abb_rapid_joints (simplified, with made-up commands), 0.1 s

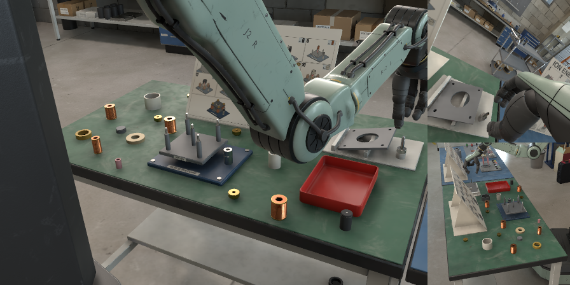R joints 4 29 80 2 -73 -2, 767 -17 123, -1 1 -100, 100 -2 -1, 44, tips 20 24 149, 30 88 150, 8 87 149, -13 48 80. Torso joints 718. Base. Camera -177 -348 565, 62 63 -47, 69 -72 -5
MoveAbsJ [3.5,29.2,80.1,1.7,-72.7,-2.1], v10, fine, tool0;
g_MoveTo 44.4;
Set_thumb [19.7,24.1,148.6];
Set_index [30.4,87.7,149.8];
Set_middle [7.8,87.5,149.4];
Set_ring [-13.1,48.4,79.7];
Set_torso [717.7];
Set_base [0.0,0.0,0.0];

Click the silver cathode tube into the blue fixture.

MoveAbsJ [4.2,29.2,76.8,1.9,-68.9,-2.9], v200, fine, tool0;
g_MoveTo 44.3;
Set_thumb [19.7,23.8,148.7];
Set_index [30.3,87.6,149.7];
Set_middle [7.8,86.7,149.4];
Set_ring [-13.0,48.4,79.7];
